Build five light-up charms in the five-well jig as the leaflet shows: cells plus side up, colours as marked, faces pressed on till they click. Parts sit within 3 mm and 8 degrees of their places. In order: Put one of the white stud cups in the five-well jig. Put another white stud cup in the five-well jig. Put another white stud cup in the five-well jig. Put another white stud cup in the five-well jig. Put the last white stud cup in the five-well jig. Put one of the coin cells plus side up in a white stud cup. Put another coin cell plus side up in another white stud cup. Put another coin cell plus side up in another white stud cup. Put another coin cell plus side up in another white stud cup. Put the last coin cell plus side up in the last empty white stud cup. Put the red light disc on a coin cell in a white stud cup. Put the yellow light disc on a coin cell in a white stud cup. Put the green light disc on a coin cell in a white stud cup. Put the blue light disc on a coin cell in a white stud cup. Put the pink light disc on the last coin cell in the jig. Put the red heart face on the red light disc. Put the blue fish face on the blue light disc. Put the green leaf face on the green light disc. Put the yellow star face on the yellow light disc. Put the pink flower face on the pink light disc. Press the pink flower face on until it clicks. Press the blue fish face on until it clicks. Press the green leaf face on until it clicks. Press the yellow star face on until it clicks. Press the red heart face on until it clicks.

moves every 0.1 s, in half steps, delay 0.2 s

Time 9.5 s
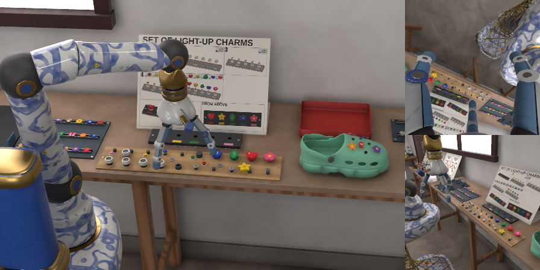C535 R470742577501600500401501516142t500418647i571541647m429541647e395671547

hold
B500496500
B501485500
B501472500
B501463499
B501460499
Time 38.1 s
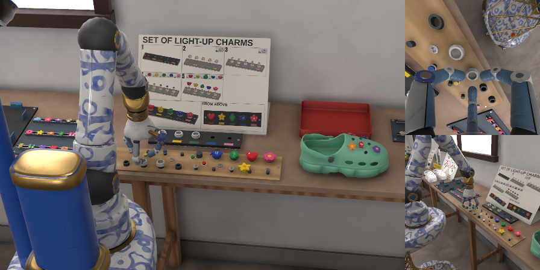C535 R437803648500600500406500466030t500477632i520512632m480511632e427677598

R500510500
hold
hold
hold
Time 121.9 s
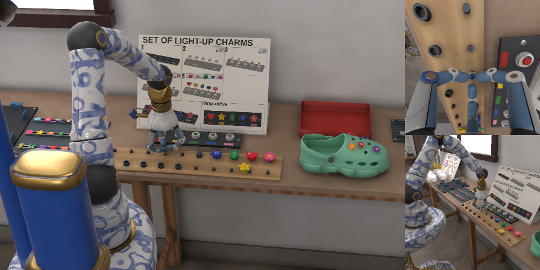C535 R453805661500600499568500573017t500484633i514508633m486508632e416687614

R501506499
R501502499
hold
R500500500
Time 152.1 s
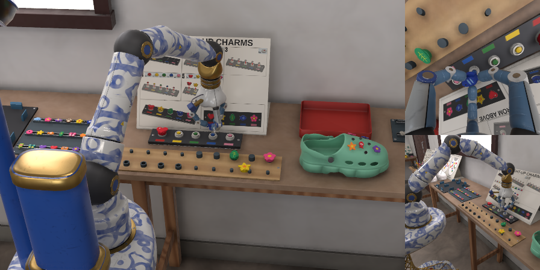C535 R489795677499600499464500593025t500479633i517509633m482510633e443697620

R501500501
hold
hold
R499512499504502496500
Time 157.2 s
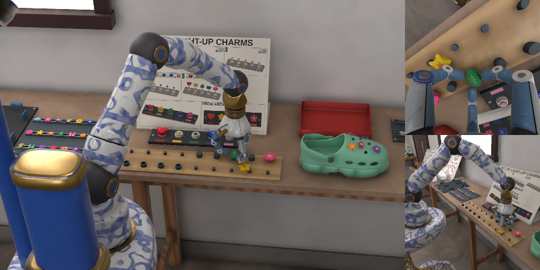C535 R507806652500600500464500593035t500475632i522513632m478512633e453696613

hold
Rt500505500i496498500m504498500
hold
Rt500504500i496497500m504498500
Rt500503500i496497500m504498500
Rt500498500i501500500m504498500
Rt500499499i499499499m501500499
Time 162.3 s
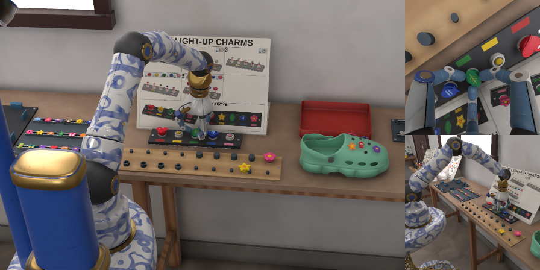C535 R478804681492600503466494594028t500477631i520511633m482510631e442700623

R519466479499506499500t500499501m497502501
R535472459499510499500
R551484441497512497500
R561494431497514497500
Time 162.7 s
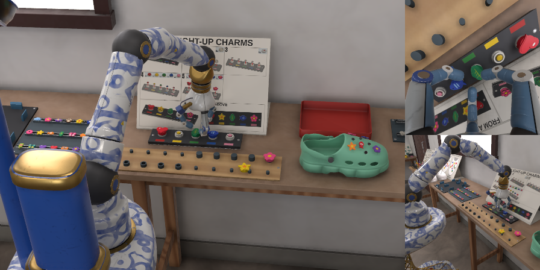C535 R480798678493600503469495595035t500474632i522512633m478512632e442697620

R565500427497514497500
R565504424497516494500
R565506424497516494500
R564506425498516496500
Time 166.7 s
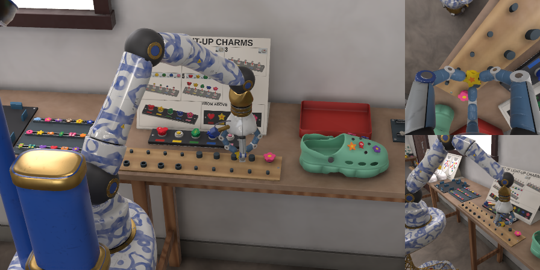C535 R509796643500600500496500600029t500477633i519511632m481511632e450690608

R418504571499510501500
R418504571499510501500
R418506571500508500500e456510530
R418506571500508500500i497496499e456514530
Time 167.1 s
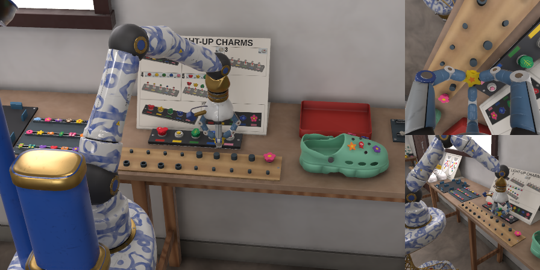C535 R493793657500600500504500600029t500477633i519511632m481511632e441688611

R418506571500510500500e459516530
R428504564501510501500e466516525
R437502553501506501500
R454502541500504500500
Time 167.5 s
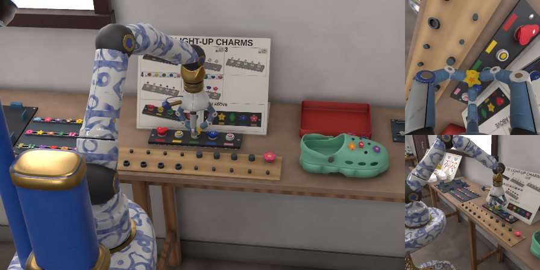C535 R475794672500600499510501599029t500477633i519511633m481511632e432691618

R467502530500504500500
R481500518
hold
hold
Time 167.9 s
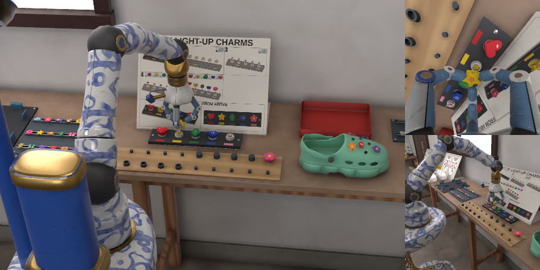C535 R465795682500600499515501599029t500477633i519511633m481511632e426694622

hold
R499510499501500496500
R496522499501502493500
R494524500501502493500t500505497i498496498m503497499
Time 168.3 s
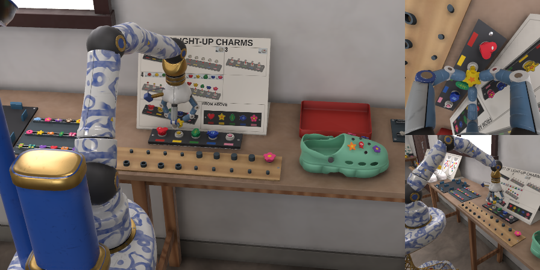C535 R464795683500600499515501599029t500477633i519511633m481511632e426694622

R497522500500500492500
R499520499501500490500
R497518500502502491500
R500514500501502496500
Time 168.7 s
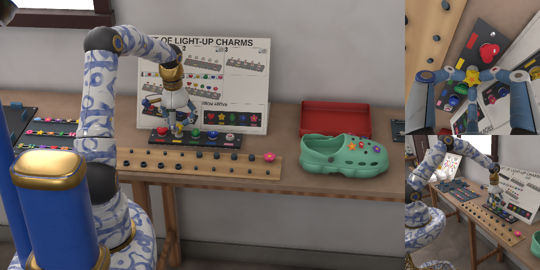C535 R463800683505600500516499599028t500477633i519511633m481511632e424695623

R501510501
R504506501499500501500
R507504501499500504500
R507504504495500514500
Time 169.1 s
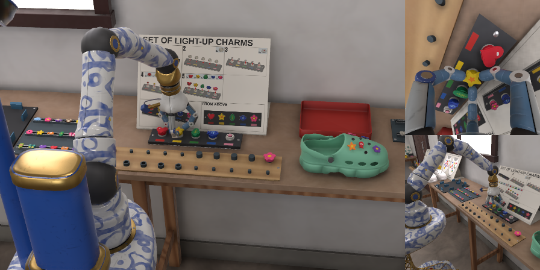C535 R463803683509600501516498599028t500477633i519511632m481511632e422696624

R506504503490500523500
R504504501494500519500
hold
hold
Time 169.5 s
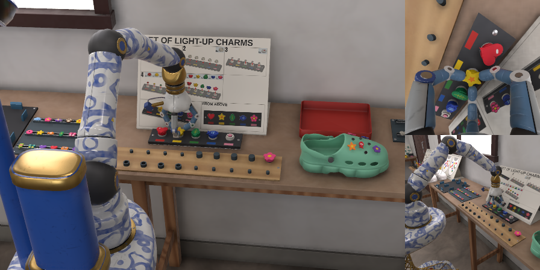C535 R464803683500600496516504599029t500477633i520510632m481511632e427699626

Ri496497498m502496498
Rt500504498i497497499m502497499
Rt500501500i499499500m501499500
Rt500499500i501500500m500501500
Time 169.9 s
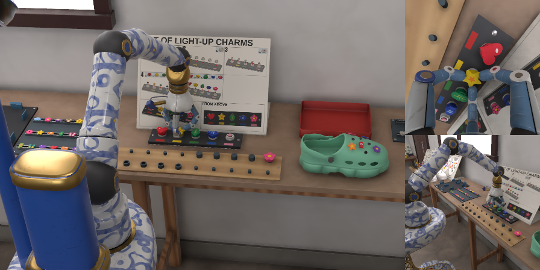C535 R464804683497600496516505599029t500477633i520510632m481511632e429700626

Rt500498500i501501500m499501500
R500500500t500498500i502501500m498501500
R500492500t500497500i502501500m497501500
R501482499t500497500i503502500m497502500
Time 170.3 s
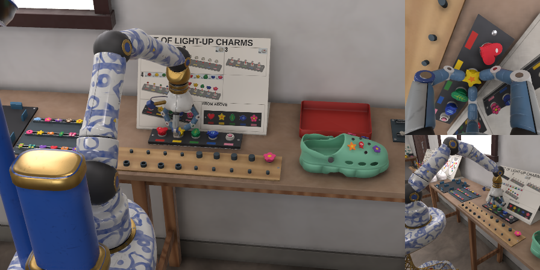C535 R464804683497600496516505599030t500476632i521511633m481511632e429700626

R511470494m497502500
R525464488
R549470477
R569482466i500501500
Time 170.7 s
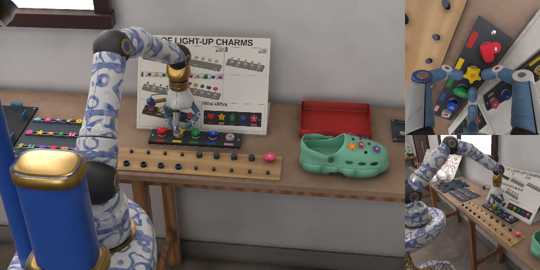C535 R465800683497600496516505599037t500473633i523513633m478513632e429698625

R585494458501500499500
R589498457
R590502455501500499500
R592504454501500499500
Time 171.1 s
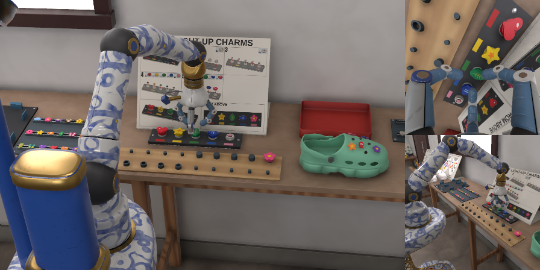C535 R478796676497600496516504599039t500472633i524514633m477514632e435696622

R592504454503500497500
R590504455e542512493
R590504455501500499500e545516493
R592504457503500497500e551518489
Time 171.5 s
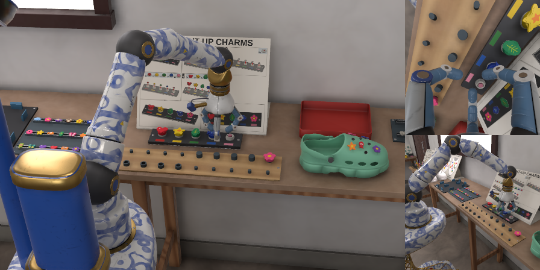C535 R498797667498600498516503599039t500472633i524514633m477514632e445697619

R590504455e550520487
R586504457503500497500e550522487
R575504463
R564500469
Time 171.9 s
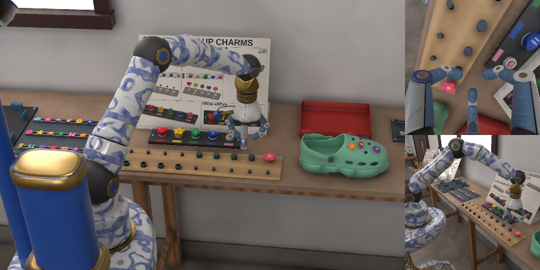C535 R517797657499600499516501599039t500472633i524514633m477514632e456701617

R544500478501500499500
R528500485
R515500492
hold
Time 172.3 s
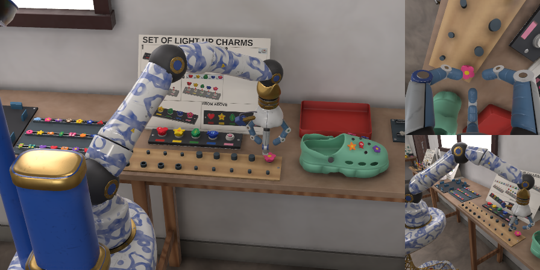C535 R531798650499600500516501599039t500472633i524514633m477514632e465705615

hold
hold
hold
R497512497
R496524496
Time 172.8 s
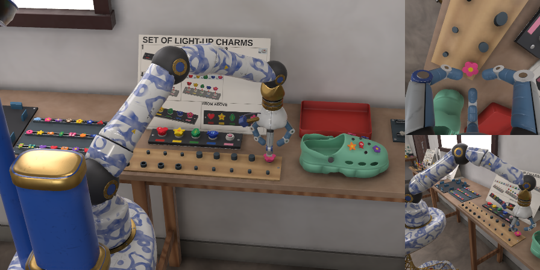C535 R533798649500600500516500599039t500472633i524514633m477514632e466706614

R496528496500498500500
R500526497
R500522497
R500518500
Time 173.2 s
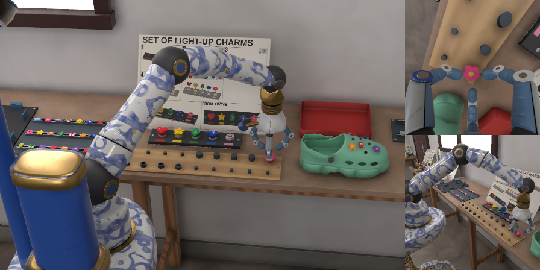C535 R532802649500600500515500599039t500472633i524514633m477514632e466707615

R500510500
R500506500
hold
hold
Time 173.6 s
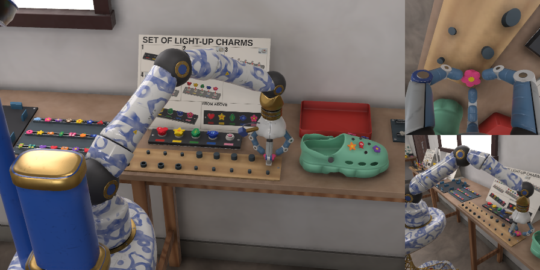C535 R532806649500600500515500599039t500472633i524514633m477514632e467708615

hold
Rt500505500i496497500m504497500
hold
Rt500505500i495497500
Rt500499500i499500499m501500500
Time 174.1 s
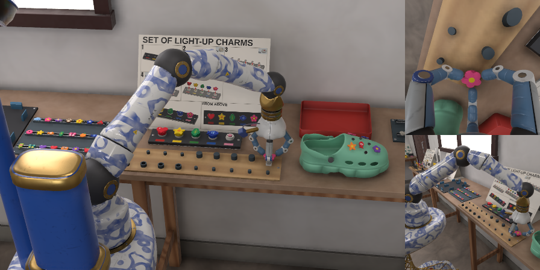C535 R532806649500600500515500599034t500475633i522512633m478513632e467709615

Rt500501498i497498497m503498498
Rt500503497i494497496m505497496
R500496500i495497497m505497497
R500488500t500504499i495497498
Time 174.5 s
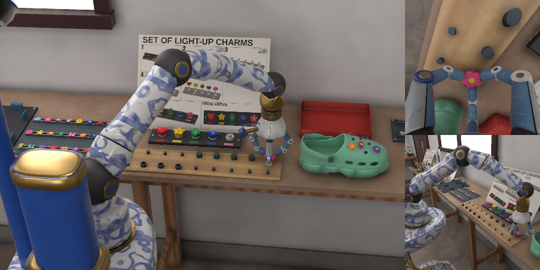C535 R532806649500600500515500599031t500476632i520512632m480512632e467708615

R497474500
R496458502
R485450513i496497498
R466448534
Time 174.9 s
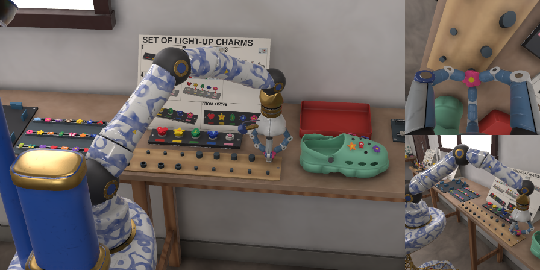C535 R532802649500600500515500599028t500477632i518511631m481511631e466707615

R447462552
R435484562
R429500568
R428506569
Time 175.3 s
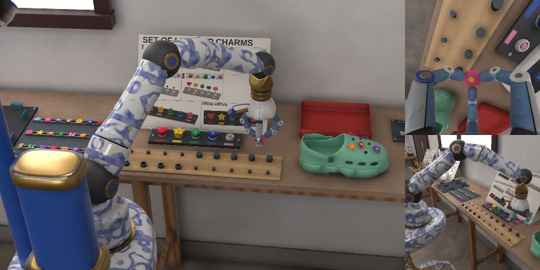C535 R524793657500600500515500599028t500477633i518511631m481511631e460702615

R433508564
R444506555e468508525
R458504540
R470502527
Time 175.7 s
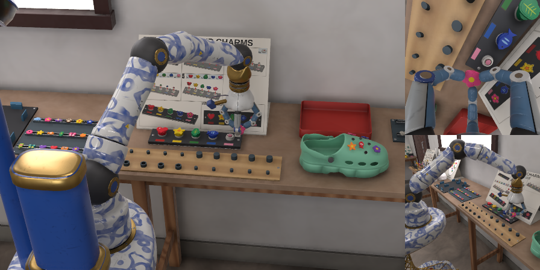C535 R509795671500600500515500599028t500477633i518511632m481511631e453702620

R482500516m504497499
R493500507
hold
hold
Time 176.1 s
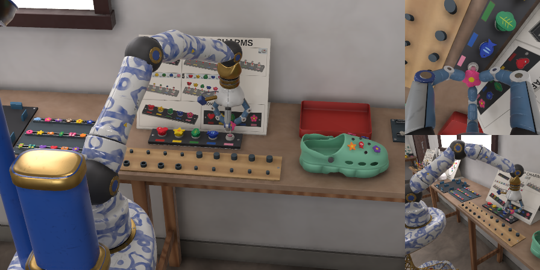C535 R503795676500600500515500599028t500477633i518511632m481511632e449703623

hold
R499510501498500496500
R496520502495502490500
R496524502492502488500i496497498m503496497
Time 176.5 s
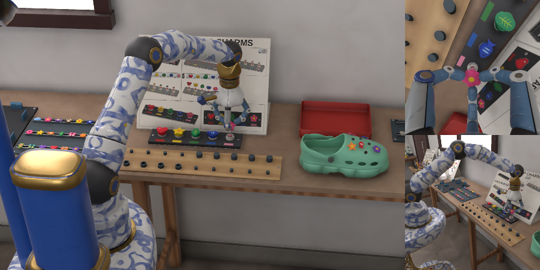C535 R503795676500600500515500599028t500476633i519511632m482511632e449703623

R497522500492502488500
R499522501492502488500
R499518501494502489500
R499514501497502492500
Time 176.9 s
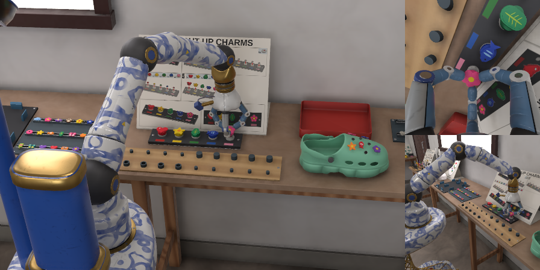C535 R503800676509600495516503599028t500476633i518510632m481510632e445705626

R500510500
R504506501499500501500
R509502502497500506500
R509502502495500514500
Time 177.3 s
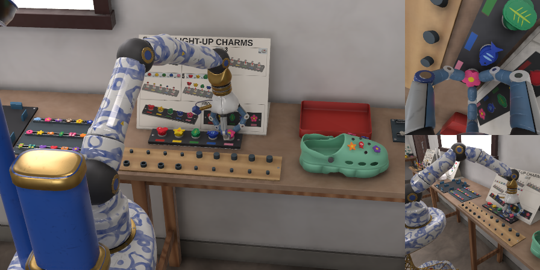C535 R503803677513599493518505598028t500476633i518510632m481510631e443707628

R506502503492502523500
R504504501494502519500
R503502500
hold
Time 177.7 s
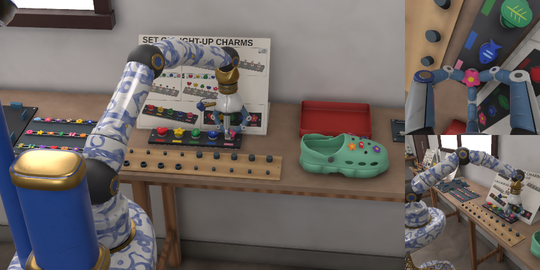C535 R504804677501599488518511598028t500476633i518510631m482510631e449712629

hold
Rt500504498i498498499m502497498
R501500499500498500500t500501500i499499500m501499500
Rt500499500i501500500m499500500
R501498501503500500500t500498500i501501500m499501500
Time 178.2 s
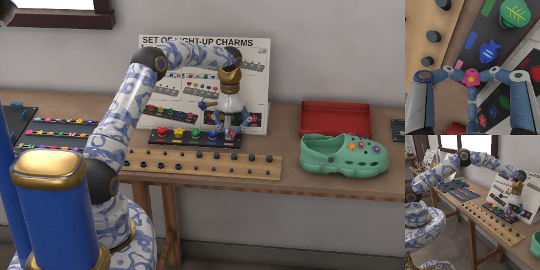C535 R504804677500599488517512598028t500476633i518510631m482510631e450714630

R500492500514502499500t500497500i502501500m498501500
R500484497524500500500t500497500i502502500m497502500
R500474497518500501500i503502500m496502500
R500468500i503502501
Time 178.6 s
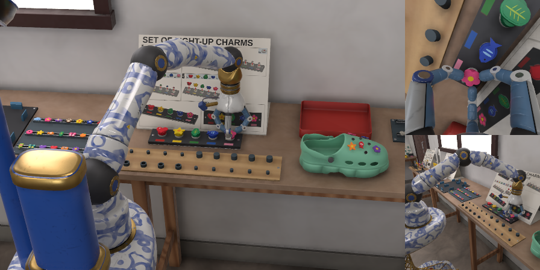C535 R504803677500600492517508598031t500474633i520510631m481511632e450712628

R500468500i502502501m498502501
R501474499i502502501
R501486499m499501501
hold
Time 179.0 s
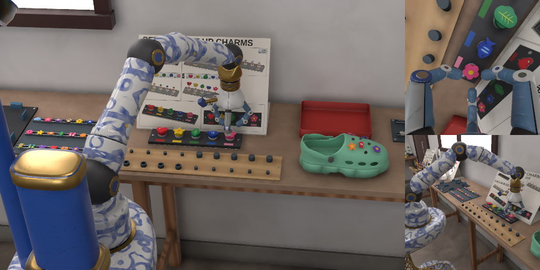C535 R504797677500600500517500598038t500472633i523513632m477513632e450705624

hold
hold
Rt500504502i499500502m500500502
Rt500516506i497499510m503498510
Rt500535507i492498518m506496518
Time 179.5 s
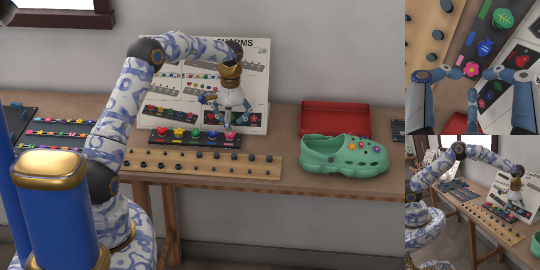C535 R504795677500600500517500598040t500472633i524514633m476514633e450705624

Rt500547500i492499519m508495519
Rt500544491i491499511m506496511
Rt500526490m506496503
Rt500511494m504497500
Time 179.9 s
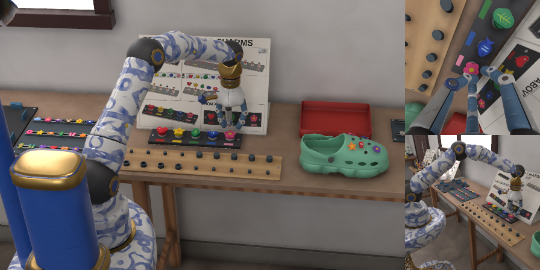C535 R504795677500600500517500598026t500513640i520515654m479512654e450705624

Rt500501499i497498499m503498499
Rt500493505i491493490m510494490
Rt500480512i496494477m505497477
Rt500474513i503498461m498501461
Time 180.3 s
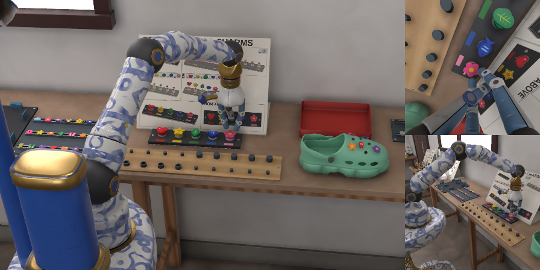C535 R504795677500600500517500598027t500530633i513512654m485508654e450705624

Rt500477510i510503464m491506464
Rt500484508
Rt500492503i503503492m498504492
Rt500496501i502501497m498502497
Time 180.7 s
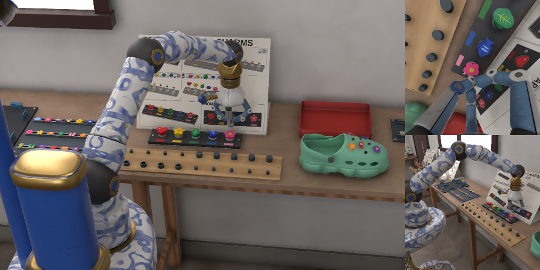C535 R504795677500600500517500598009t500506645i514507614m486507614e450705624

Rt500496501
R499502499
R498508493501500499500
R498512493
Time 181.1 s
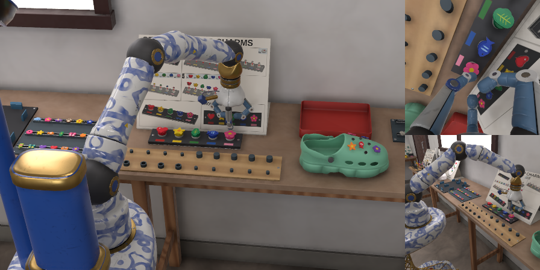C535 R504795677500600500517500598010t500501647i516509609m484510608e450705624

R500514494
R500516497
R500518497
R499520499
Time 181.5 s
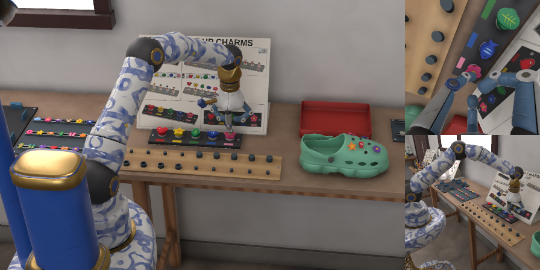C535 R504798676500600500517500598010t500500647i516509608m483510608e449704624

R499526499
R500526500t500496502
R500524503
R500514506t500494504
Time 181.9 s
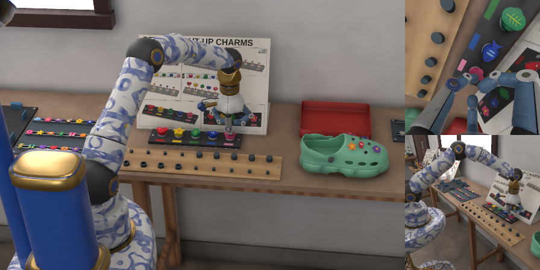C535 R503800675501600501517499598013t500505643i516509608m483510608e449705624

R500500508
R491490510t500493505
R472484510t500494505
R451482509t500494504
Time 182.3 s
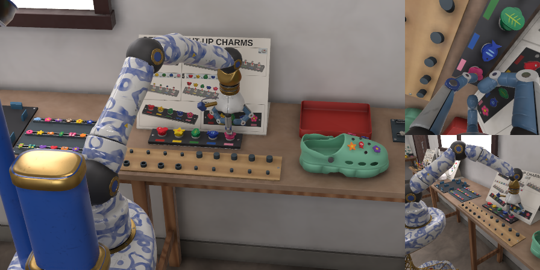C535 R503800675500600501517499598011t500502645i516509608m483510608e449704624

R434490510t500501500e455478502
R442500509t500503498
R469508504
R492512500
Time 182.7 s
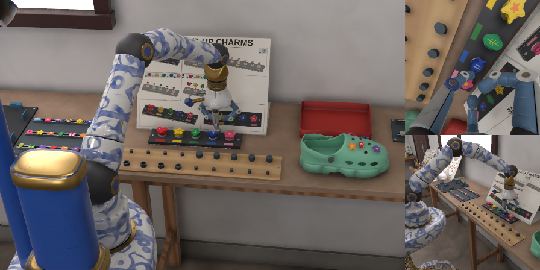C535 R492797678500600501517499598011t500497649i516509608m483510608e443701623

R499518499
R500520497
R499526499
R500528500
